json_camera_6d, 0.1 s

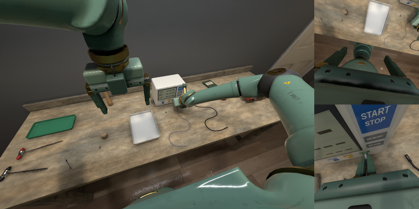R 133 -16 734, -18 6 98, 96 -21 19, 6. L -88 0 301, 0 68 74, 96 -20 19, 110. Camera 1415, 0 -68 -74
{"right": {"position": [0.133, -0.016, 0.734], "rotation": [-0.217, -0.976, 0.018, 0.959, -0.209, 0.193], "gripper": 0.006}, "left": {"position": [-0.088, 0.000, 0.301], "rotation": [-0.275, -0.707, 0.652, 0.961, -0.202, 0.187], "gripper": 0.110}}

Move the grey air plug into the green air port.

{"right": {"position": [0.133, -0.015, 0.732], "rotation": [-0.217, -0.976, 0.019, 0.959, -0.209, 0.193], "gripper": 0.028}, "left": {"position": [-0.088, 0.001, 0.300], "rotation": [-0.274, -0.708, 0.651, 0.962, -0.201, 0.186], "gripper": 0.110}}
